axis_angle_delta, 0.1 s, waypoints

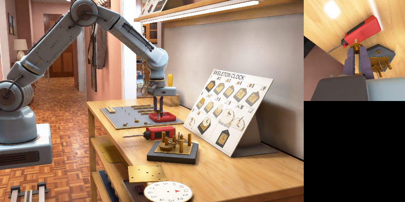R 596 -95 123, 0 0 -100, 93 -36 0, 11. Base. Camera 171 -1255 387, 32 93 -19, 94 -33 0

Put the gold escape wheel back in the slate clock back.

position: -0.3 -3.6 -0.2; rotation: -0.59 -0.68 -0.43 0.1; gripper: 0.0
base: 0.0 0.0 0.0
